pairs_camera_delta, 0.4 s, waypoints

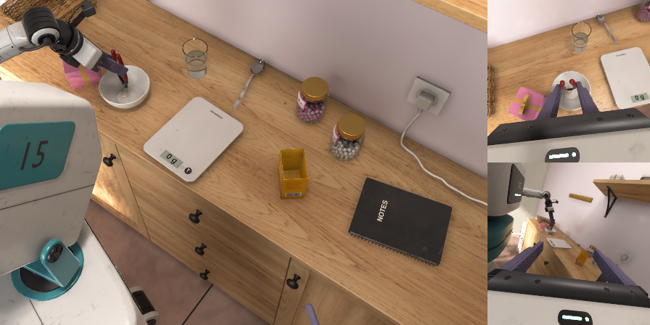R 47 275 852, -27 -79 55, 93 -36 -6, 128. L -319 -242 1269, 34 13 93, 73 59 -35, 40. Camera 1100, 1 -52 -86

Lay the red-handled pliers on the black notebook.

R: position x=+0 y=+0 z=+0 | L: position x=+1 y=-4 z=-8 rotation rx=+0.1 ry=+0.0 rz=-0.1 grip=-2
